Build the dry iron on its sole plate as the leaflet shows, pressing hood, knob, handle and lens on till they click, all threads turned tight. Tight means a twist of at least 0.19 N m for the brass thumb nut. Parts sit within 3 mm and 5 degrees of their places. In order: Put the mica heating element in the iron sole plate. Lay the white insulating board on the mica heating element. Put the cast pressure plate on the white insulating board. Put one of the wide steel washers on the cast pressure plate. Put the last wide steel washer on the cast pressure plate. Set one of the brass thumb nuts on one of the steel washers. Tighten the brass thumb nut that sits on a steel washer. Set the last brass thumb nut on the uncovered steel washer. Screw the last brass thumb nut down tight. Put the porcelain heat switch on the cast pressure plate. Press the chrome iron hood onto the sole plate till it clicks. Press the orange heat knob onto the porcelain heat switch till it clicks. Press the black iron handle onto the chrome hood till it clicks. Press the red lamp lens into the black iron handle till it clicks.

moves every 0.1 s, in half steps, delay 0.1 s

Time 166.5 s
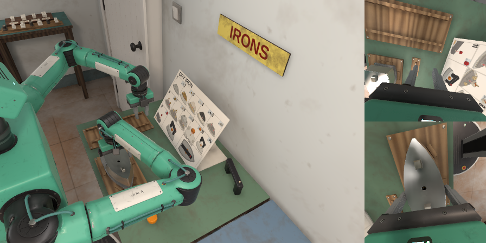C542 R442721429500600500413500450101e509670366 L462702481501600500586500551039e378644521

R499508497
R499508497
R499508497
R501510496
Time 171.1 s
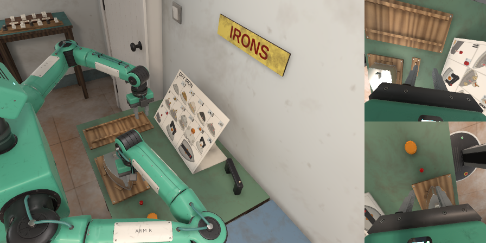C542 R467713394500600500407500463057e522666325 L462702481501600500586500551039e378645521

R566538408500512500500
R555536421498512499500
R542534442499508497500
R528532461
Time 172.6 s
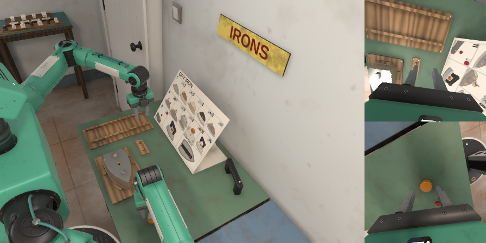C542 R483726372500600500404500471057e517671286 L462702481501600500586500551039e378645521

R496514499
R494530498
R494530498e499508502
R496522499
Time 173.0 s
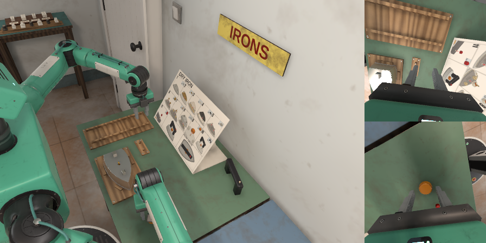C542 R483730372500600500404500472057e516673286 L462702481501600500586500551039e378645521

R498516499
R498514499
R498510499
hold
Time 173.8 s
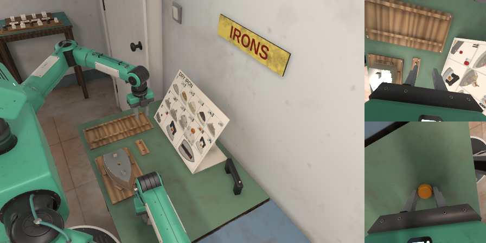C542 R483734372500600500404500471037e516674286 L462702481501600500586500551039e378645521

R498498499
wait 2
R497474501
R494450506
R480436523
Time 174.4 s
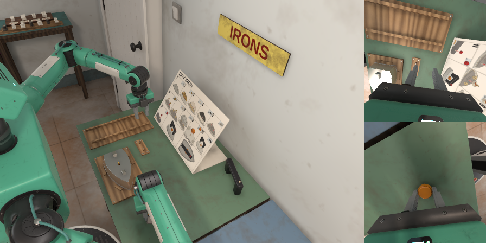C542 R483731372500600500404500472037e516673286 L463702481501600500586500551039e378645521

R465434543
R449444567500502500500
R435456584
R428466592500502500500e511490647
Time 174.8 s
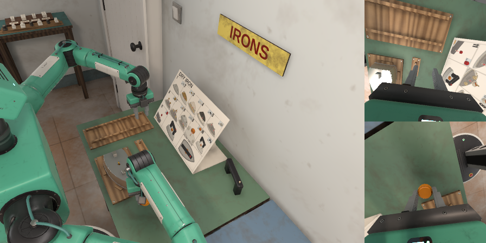C542 R474718384500600500404500472037e521670301 L462702481501600500586500551039e378645521

R427472596e497486652
R427474596
R427476594502502501500
R430480591
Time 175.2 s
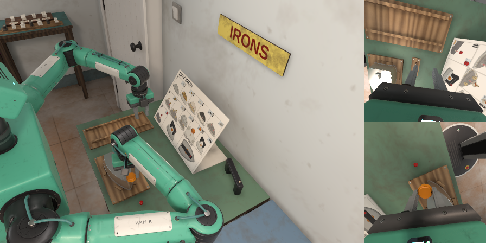C542 R459712405500600500404500473037e521667334 L462702481501600500586500551039e378644521

R435486582502502501500
R449496565
R463508549
R476520530
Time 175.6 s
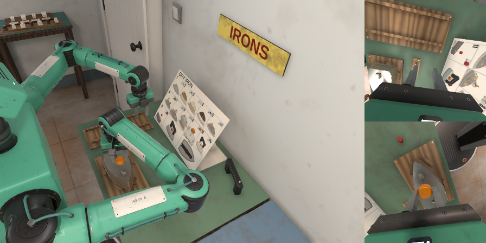C542 R446710422500600500403500475037e513666358 L462702481501600500586500551039e378644521

R487528515
R494520504
hold
hold
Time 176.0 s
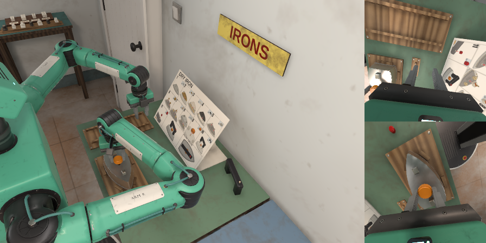C542 R444715426500600500403500474037e510669363 L462702481501600500586500551039e378644521

hold
hold
hold
R501498496
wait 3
R499500497
R496504499
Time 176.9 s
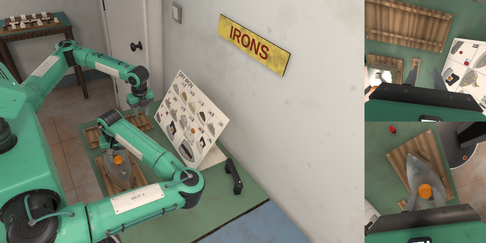C542 R444715426500600500403500474037e510669363 L462702481501600500586500551039e378644521

R496506499
R498508499
R499510497
R499510496
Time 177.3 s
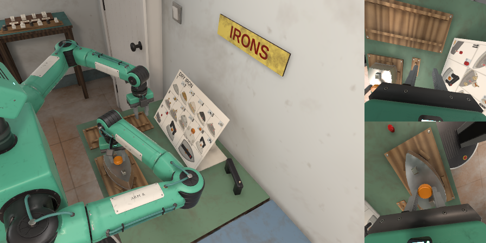C542 R443716426500600501403500475037e510669363 L462702481501600500586500551039e378644521

R499510496
R501512498
R501510498
R499508497
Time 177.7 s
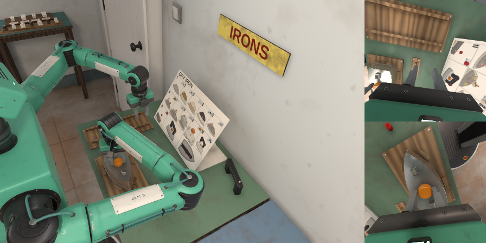C542 R443719426500600500403500474037e510671363 L462702481501600500586500551039e378644521

R499510497
R499512497
R499518497
R499522497
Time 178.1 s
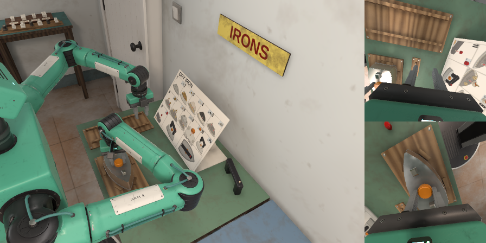C542 R443720426500600501403501475037e510671363 L462702481501600500586500551039e378644521

R499526497
R501500498
hold
R499500497
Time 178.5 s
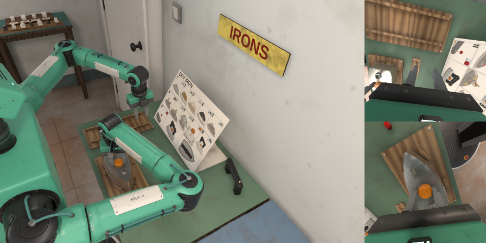C542 R444720426500600501403500474037e510671363 L462703481501600500586500551039e378645521

hold
hold
hold
R499500497500500500511
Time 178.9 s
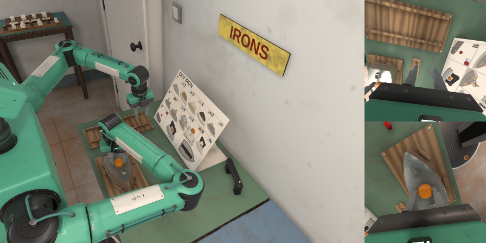C542 R444720426500600501403500475037e510671363 L462702481501600500586500551039e378645521

hold
hold
hold
R499496497
R499476497
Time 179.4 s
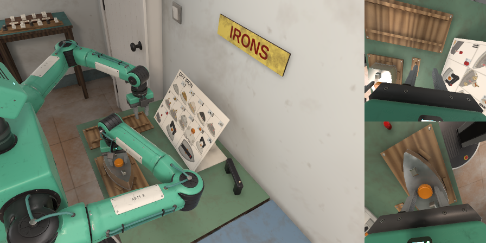C542 R444721426500600500403500475048e510672363 L462702481501600500586500551039e378644521

R501452496
R516434495
R540426492
R571434489
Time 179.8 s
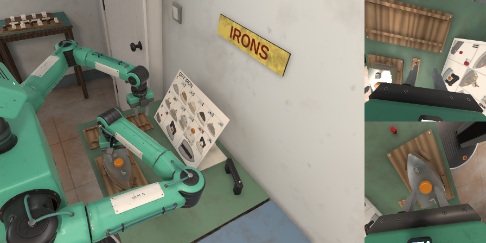C542 R445712426500600501403500474048e511667362 L462702481501600500586500551039e378644521

R597448487498502499500e531458437
R614460487e534444423
R622468487500502500500e530460421
R623474485e523484423
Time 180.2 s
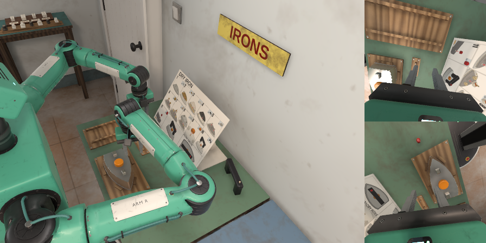C542 R465700424500600500403500476048e517656349 L462702481501600500586500551039e378644521

R623476485500502500500e517490434 Le504502499
R624476486
R624476486501502498500
R623476485501502498500
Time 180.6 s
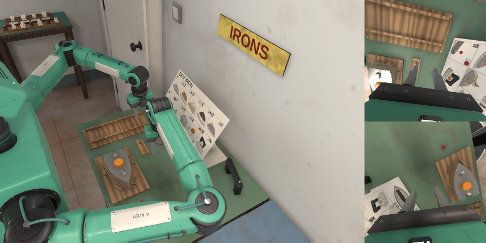C542 R492694421499600500403500477048e521653334 L462702481501600500586500551039e378644521

R623474485
R624474486500502500500
R624476488
R622476487499502497500
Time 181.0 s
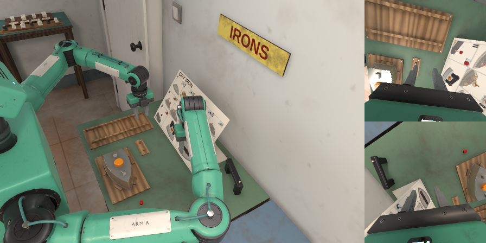C542 R520689418499600500402499478048e522650327 L462702481501600500586500551039e378644521

R622476487499504497500
R620486487
R618504488501502498500
R595528491
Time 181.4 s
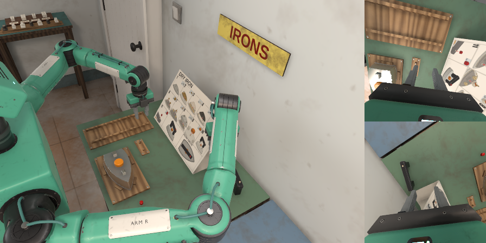C542 R547685415499600500402499480048e522648328 L462702481501600500586500551039e378644521

R567548494
R542560495
R527564496
R516566497
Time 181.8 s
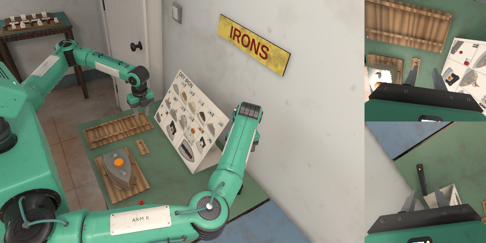C542 R563694413500600500402499480048e522651331 L462702481501600500586500551039e378644521

R509566499
R504562499
R503552499
R498532499
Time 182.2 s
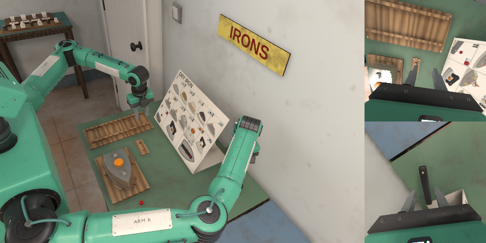C542 R566709413500600500402500480048e522658332 L462702481501600500586500551039e378644521

hold
hold
hold
hold
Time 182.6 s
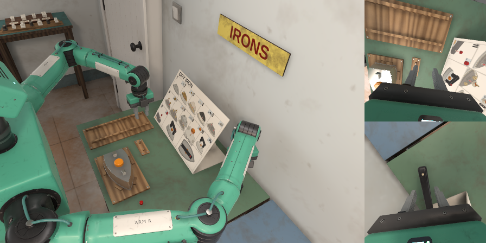C542 R566713413500600500402500480048e522660332 L462702481501600500586500551039e378644521

hold
R499516497
R497532495
R497532495
R499524497
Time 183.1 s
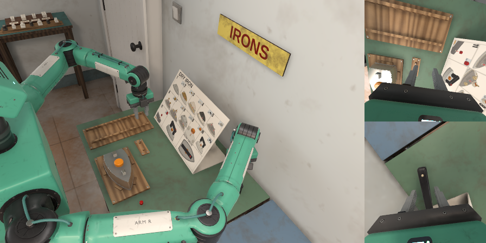C542 R566717413500600500402500480048e522662331 L462702481501600500586500551039e378644521

R499522497
R499522497
R499522497
R498520499
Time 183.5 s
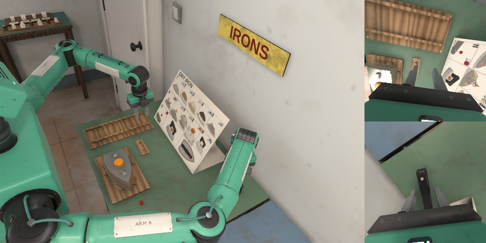C542 R566722413500600500402500480048e521664331 L462702481501600500586500551039e378644521

R498512499
hold
hold
R497496497500502500465
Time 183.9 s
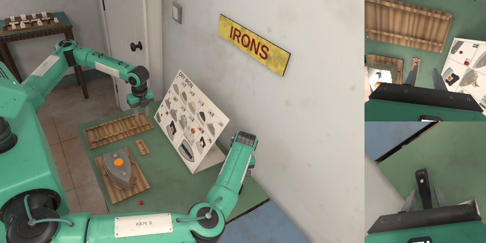C542 R566726413500600500402500480048e521666332 L462702481501600500586500551039e378644521

hold
hold
hold
hold
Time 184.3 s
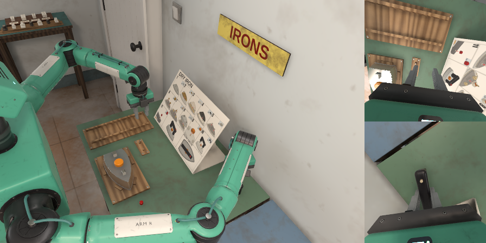C542 R566725413500600500402500481026e521666331 L462702481501600500586500551039e378644521

hold
R493474496
R485452489
R457446469502496501500
R431452448502494501500
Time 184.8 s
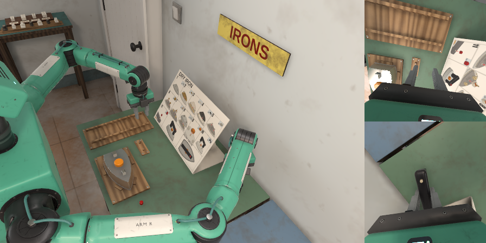C542 R565721412500600500402500481026e522663329 L463702481501600500586500551039e378644521

R412464434500494500500
R400476425499492502500
R394482424499492502500
R392484425499494502500
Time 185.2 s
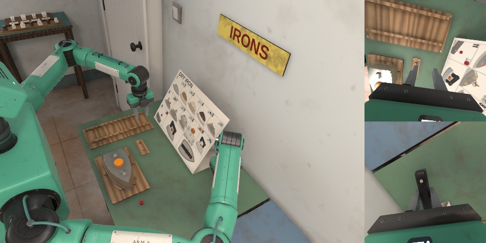C542 R547713399501600500403501476026e522661309 L462702481501600500586500551039e378644521

R391484429499492502500e487494422
R389484434499492502500e487490437
R383482447499492502500
R377482464497490501500
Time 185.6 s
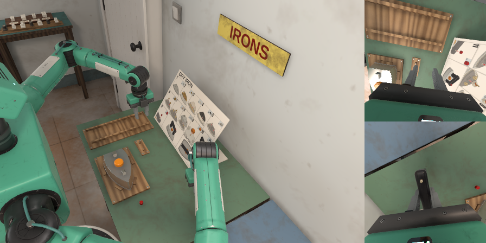C542 R524710384501600500404501471026e520660292 L462702481501600500586500551039e378645521

R373482488497490501500
R372480511499490502500
R378480534500492500500
R381480554500492500500e520490605
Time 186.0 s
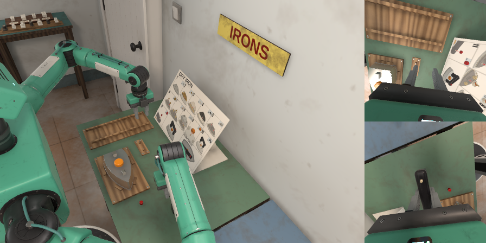C542 R497706381501600500407501464026e520659292 L462702481501600500586500551039e378645521

R390482572499490502500e517486630
R398484580499492502500 Le503500499
R403484586502492501500
R404482587502492501500
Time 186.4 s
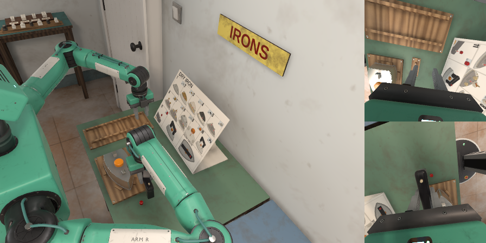C542 R474703395501600499409500458026e523656319 L462703481500600500586500551039e378645521

R408490582502492501500
R416492578502492501500
R431502562502494501500
R447510546500496500500
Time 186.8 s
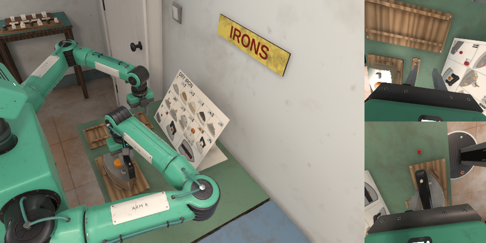C542 R454700414501600499412500453026e518654349 L462702481501600500586500551039e378644521

R465522529
R480528517
R492520506
R498506499502500501500
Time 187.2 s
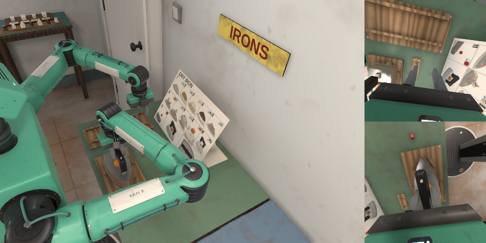C542 R446705422501600499413500451026e513656360 L462702481501600500586500551039e378644521

hold
hold
hold
hold
R501502498
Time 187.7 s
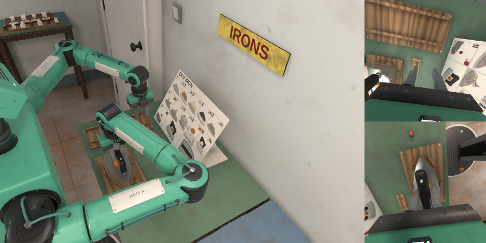C542 R446706422501600500413500451026e513657360 L462702481501600500586500551039e378644521

R501506498500498500500
R499508497
R499510497
R499510496
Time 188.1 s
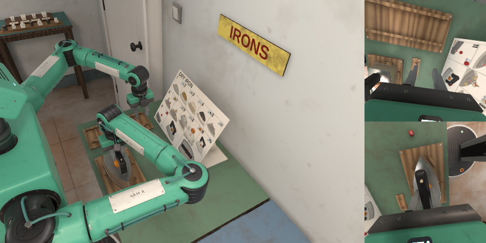C542 R446707422501600499413500450026e513658360 L462702481501600500586500551039e378644521

R499510496
R499510497
R499508497
R499508497
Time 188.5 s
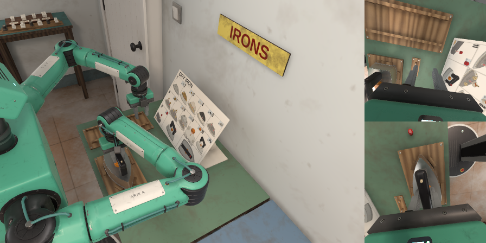C542 R446710422501600499413500450026e513659360 L462702481501600500586500551039e378644521

R499508497
R501510498
R501514498
R501518498
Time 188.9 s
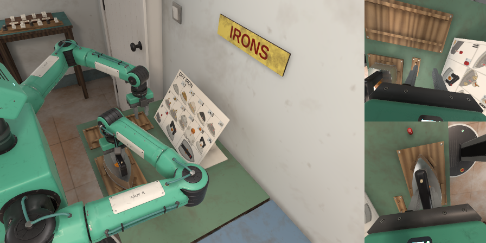C542 R446711422500600500413500450026e513660360 L462702481501600500586500551039e378644521

R501522498
R501528498
R501498498500500500500
hold
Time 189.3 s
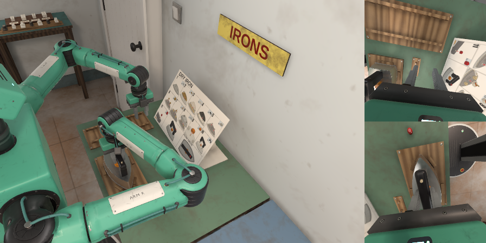C542 R446711422500600499413500450026e513660360 L462702481501600500586499551039e378644521

hold
hold
hold
hold
hold
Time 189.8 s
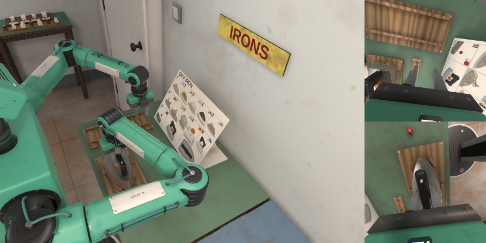C542 R446711422500600499413500450026e513660360 L462702481501600500586500551039e378644521

R499496497
hold
hold
R499496497501500498515
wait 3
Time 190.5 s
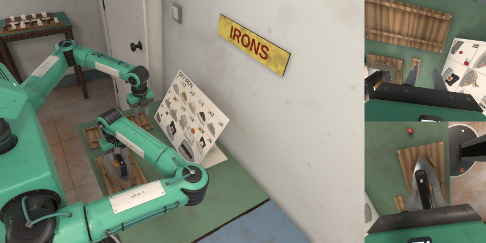C542 R446711422501600500413500450041e513660360 L462702481501600500586500551039e378644521

R501484496
R501458496
R501432496
R503414490
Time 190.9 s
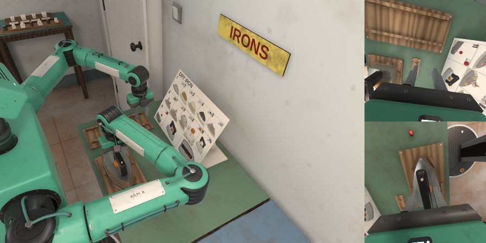C542 R446707422501600500413501450041e513657360 L462702481501600500586500551039e378644521

R515416473500508500500
R533434450500518500500
R552466424499530502492
R567498404499540502500
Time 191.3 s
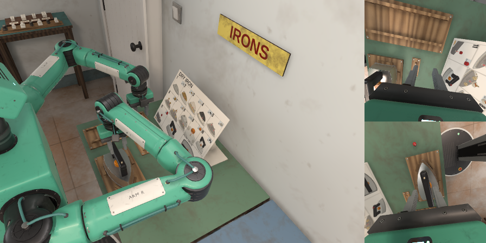C542 R449690417501600500410501456041e515648354 L462702481501600500586500551039e378644521

R570530401500546500500
R563556411500546500500
R548570431500536500500
R532570454500522500500
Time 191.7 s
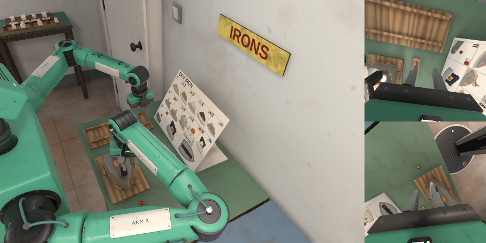C542 R464695397500600500401500487033e522653327 L462702481501600500586500551039e378644521

R521568469501510498500
R513568479
R509568484500500500500
R506570489e497534478
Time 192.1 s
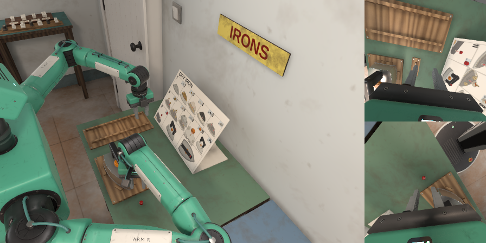C542 R469711389500600500400500498033e523663314 L462702481501600500586500551039e378644521

R504566493e494534487
R501558496e494534492
R499540497e497522495
R499516497e498508499
